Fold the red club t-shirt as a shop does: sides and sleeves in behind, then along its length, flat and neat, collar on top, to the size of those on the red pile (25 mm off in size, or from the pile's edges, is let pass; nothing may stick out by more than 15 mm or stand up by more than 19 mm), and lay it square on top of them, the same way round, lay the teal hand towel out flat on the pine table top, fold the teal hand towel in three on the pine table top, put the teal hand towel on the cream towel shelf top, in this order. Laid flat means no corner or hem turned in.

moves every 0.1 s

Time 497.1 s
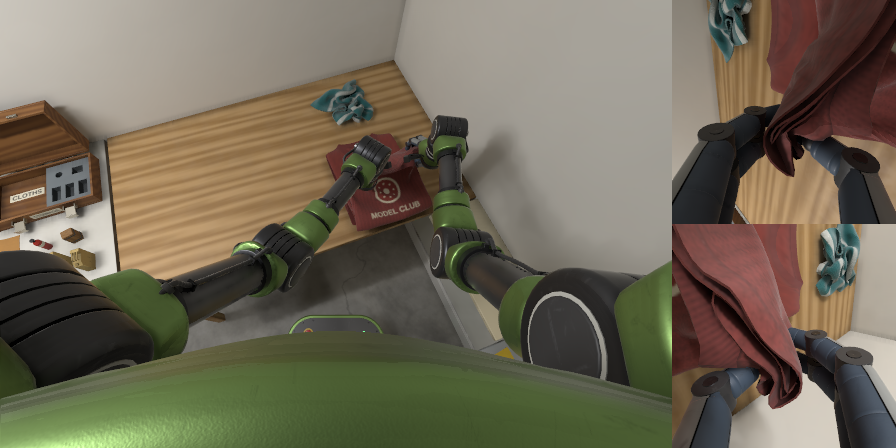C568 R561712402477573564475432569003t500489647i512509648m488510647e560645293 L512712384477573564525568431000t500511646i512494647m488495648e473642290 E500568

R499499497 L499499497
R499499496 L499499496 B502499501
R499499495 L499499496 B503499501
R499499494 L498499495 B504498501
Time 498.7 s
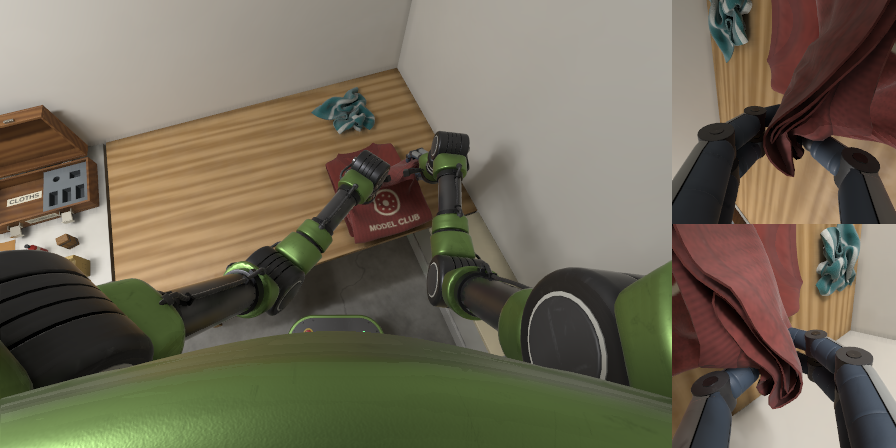C568 R561712390478573564477432569003t500489647i512509648m488510647e558651280 L511712373478573565524568431000t500511646i512494647m488495648e468648280 E500568

R498499482500501500500 L498499484500501500500 B513494504
R498500482 L498499483500501500500 B513494504
R498500482500501500500 L497500483500501500500 B513494504
R498499480500501500500 L497499483 B514494504
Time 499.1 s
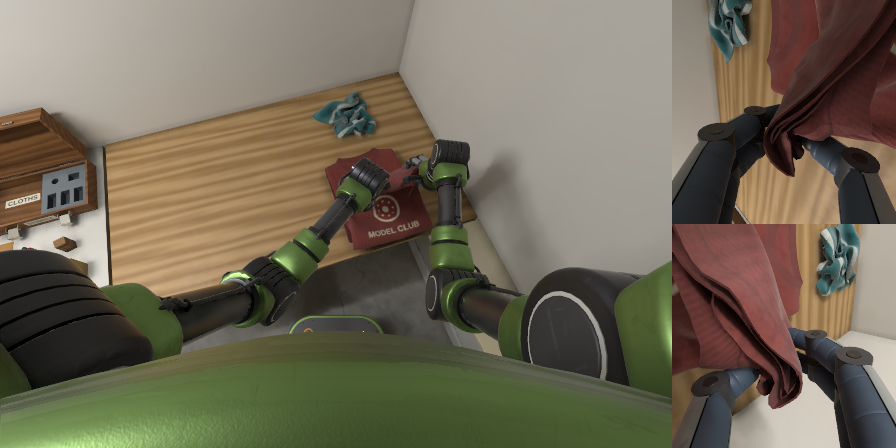C568 R560712384479573565478432570003t500489647i512509648m488510647e557653274 L511712368479573565523568430000t500511646i512494647m488495648e465650276 E500568

R498499479 L497499482500501500500 B514494504
R497499479500501500500 L497499481 B514494505
R497499480 L497500480500502500500 B515494505
R497499479500501500500 L496499480 B516493505
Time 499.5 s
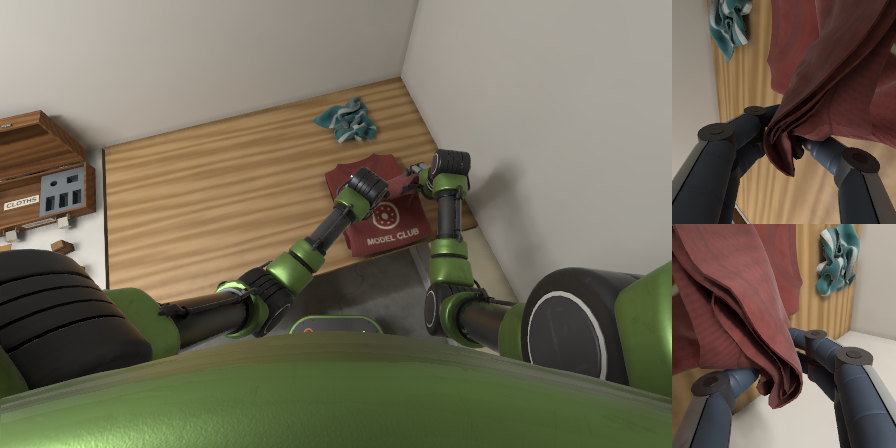C568 R560712377480573565478432570003t500489647i512509648m488510647e557655267 L510712361480573565521568430000t500511646i512494647m488495648e463652271 E500568

R497499478500502500500 L496500481 B516493505
R498499478 L497500481500501500500 B516493505
R497499477 L497499480 B516493505
R497499477500501500500 L496499479500501500500 B516493505
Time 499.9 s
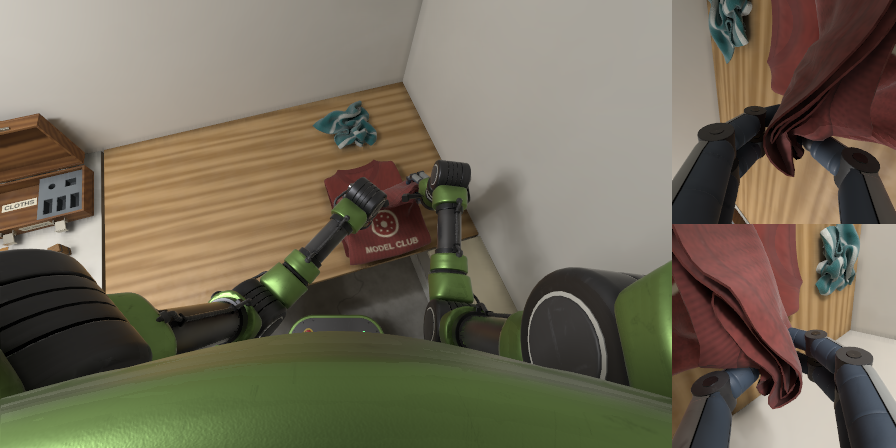C568 R559712369481573565480432570003t500489647i512509648m488510647e556656259 L509712355481573565521568430000t500511646i512494647m488495648e459654265 E500568

R497499477 L496499479500501500500 B516493505
R496499477500501500500 L496500479500502500500 B516493505
R496499477500501500500 L496499479 B517493505
R496499477500502500500 L495500479 B517493505
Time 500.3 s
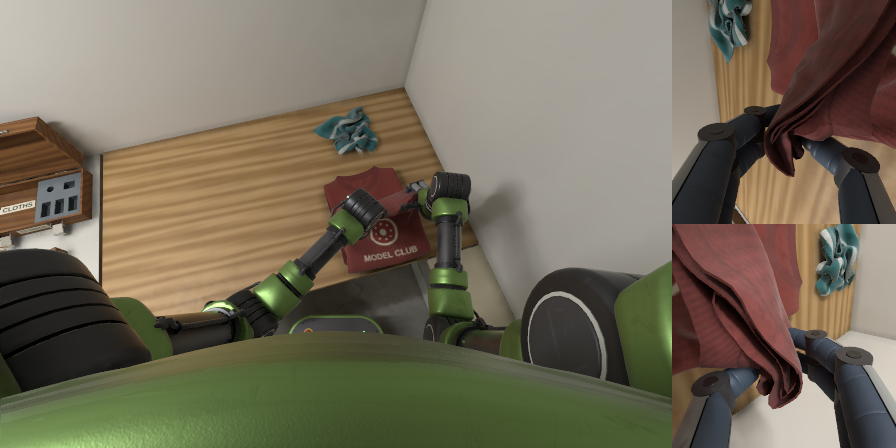C568 R558712361482573566481432570003t500489647i512509648m488510647e555656251 L508712348482573566519568430000t500511646i512494647m488495648e455655261 E500568

R497500477 L496499480500501500500 B517493505
R497500477 L496500479 B516492505
R497499477500501500500 L496499479500502500500 B516492505
R497499476 L496499479 B516493505
